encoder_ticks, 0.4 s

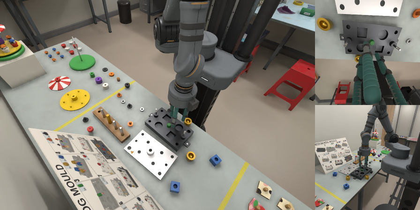R joints 41 -94 27 137 -5 19 0, 334 105 77, 0 0 -100, 74 -67 0, 50. Torso joints 768. Base. Camera 694 293 657, -48 -41 -78, -67 74 3
2514,979,2353,3605,1994,2264,2052,50,768,0,0,2048

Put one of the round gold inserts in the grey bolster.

2526,890,2360,3604,1996,2259,1936,51,768,0,0,2048
